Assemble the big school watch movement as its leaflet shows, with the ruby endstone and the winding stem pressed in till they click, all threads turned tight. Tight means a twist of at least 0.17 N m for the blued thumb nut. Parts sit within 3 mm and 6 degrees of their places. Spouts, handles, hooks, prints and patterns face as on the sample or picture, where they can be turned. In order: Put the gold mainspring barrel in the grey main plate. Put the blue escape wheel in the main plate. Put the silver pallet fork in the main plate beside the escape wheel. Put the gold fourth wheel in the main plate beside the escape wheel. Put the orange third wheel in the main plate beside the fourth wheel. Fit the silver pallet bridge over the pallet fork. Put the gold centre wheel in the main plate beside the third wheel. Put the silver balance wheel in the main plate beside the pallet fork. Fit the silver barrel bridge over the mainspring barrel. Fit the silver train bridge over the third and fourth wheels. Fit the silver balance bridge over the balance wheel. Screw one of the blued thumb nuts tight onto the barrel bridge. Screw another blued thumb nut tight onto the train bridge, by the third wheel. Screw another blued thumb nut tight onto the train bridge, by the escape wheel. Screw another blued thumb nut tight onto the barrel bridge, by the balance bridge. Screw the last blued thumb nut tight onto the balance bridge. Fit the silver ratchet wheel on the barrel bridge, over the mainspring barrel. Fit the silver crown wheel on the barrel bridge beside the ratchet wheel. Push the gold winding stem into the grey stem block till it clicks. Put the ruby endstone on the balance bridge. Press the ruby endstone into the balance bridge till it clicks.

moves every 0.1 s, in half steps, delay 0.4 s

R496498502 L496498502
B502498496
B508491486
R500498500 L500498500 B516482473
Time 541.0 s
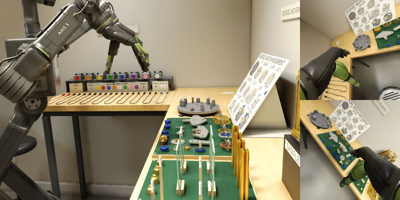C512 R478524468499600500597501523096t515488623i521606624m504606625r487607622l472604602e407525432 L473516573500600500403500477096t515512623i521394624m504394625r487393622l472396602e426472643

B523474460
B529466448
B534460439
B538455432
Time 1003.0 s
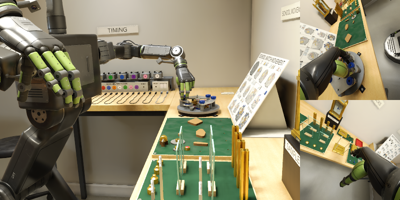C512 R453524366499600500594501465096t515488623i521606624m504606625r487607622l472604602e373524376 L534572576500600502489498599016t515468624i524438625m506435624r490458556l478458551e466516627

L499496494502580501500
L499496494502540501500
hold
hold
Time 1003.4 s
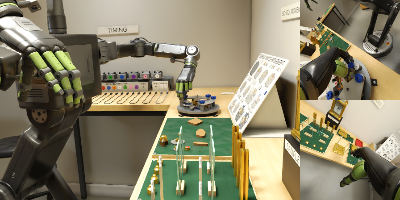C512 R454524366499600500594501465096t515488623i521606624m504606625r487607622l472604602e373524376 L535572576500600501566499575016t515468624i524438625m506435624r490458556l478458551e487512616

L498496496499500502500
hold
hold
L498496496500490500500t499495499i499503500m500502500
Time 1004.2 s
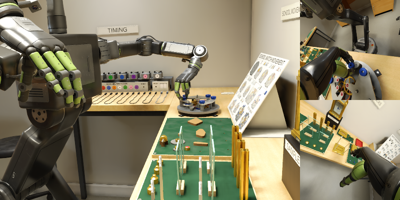C512 R454524366499600500594501465096t515488623i521606624m504606625r487607622l472604602e373524376 L535572576500600501583500555017t515468624i524438625m506435624r490458556l478458551e490511614

L499498502499400502500m500502500
L497496500498404499500
L497498500500406500500e416520530
L498498499499410502500
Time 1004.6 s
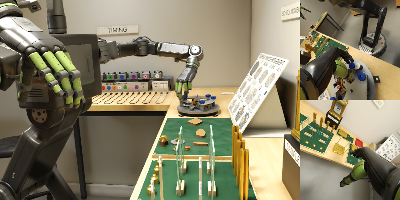C512 R454524366499600500594501465096t515488623i521606624m504606625r487607622l472604602e373524376 L535572575500600502557499582021t515471625i525436626m506434625r490458556l478458551e484513619

L498498499497416500500
L500496500498420499500e442508512
L500498500500422500500
L500498500500424500500e465504505
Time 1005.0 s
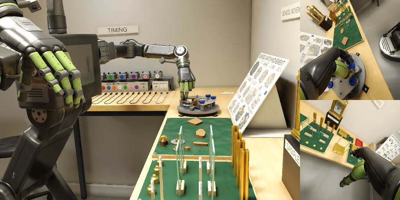C512 R454524366499600500594501465096t515488623i521606624m504606625r487607622l472604602e373524375 L535572575499600502487498599021t515472625i524435626m506435625r490458556l478458551e466516626

L500500500500424500500
L501500498499424502500
L500500500499422502500t500501500i500499500r500500501
L500498500500418500500e525502495
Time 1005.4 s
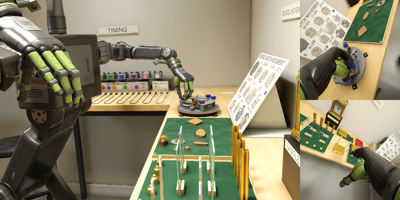C512 R453524366499600500594501465096t515488623i521606624m504606625r487607622l472604602e373524376 L535571575500600501427499569021t515472625i524435626m506436625r490458556l478458551e452518630

L502498501500412500500
L503498500500406500500
L503500500500402500500
L503500500500398500500
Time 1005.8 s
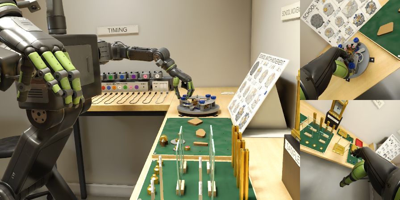C512 R453524366499600500594501465096t515488623i521606624m504606625r487607622l472604602e373524376 L535571575499600501402499518022t515472625i524435626m506435625r490458557l478458551e454517629

L502500501502398501500l500500501
L500500500500398503500m500499500r500500502l500501501e600484447
L500500500500398503500r500502503l500500503
Re500498500 L499500502500398503500r500502506l501502505e577484446
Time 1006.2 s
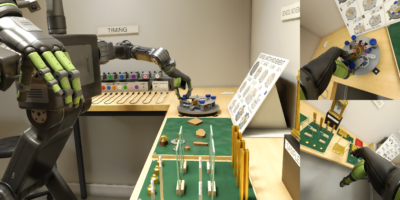C512 R453524366499600500594501465096t515488623i521606624m504606625r487607622l472604602e373524376 L535571575501600500413501450023t515473625i524434626m506435625r490458557l478458551e471515625

L499500502500400503500r500501505l500501504
L499496502502428501500i499500500r500500504l500500503e539488465
L499498502500468500500l500500502
L499498502r500500502l501501502
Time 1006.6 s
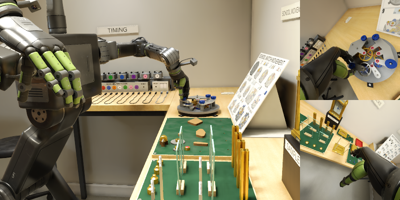C512 R454524366499600500594501465096t515488623i521606624m504606625r487607622l472604602e373524376 L535571575502600500472500404023t515472625i524434626m506435625r490459559l478459553e490512614

hold
hold
hold
Lt500494500i500506500m500504501r500500501l500500501
